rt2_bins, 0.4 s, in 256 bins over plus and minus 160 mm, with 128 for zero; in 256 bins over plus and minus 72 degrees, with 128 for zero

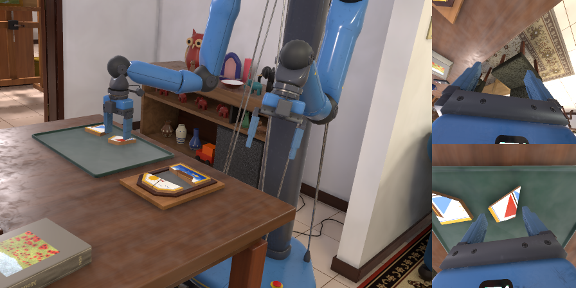R 411 -385 42, 0 0 -100, -3 100 0, 77. L 524 249 203, 34 3 -94, -48 87 -15, 94. Base. Camera 1420 685 558, -78 -52 -34, -58 81 10

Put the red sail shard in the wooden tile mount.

0 128 128 121 128 128 128 47 128 128 128 128 128 128 0 128 128 128
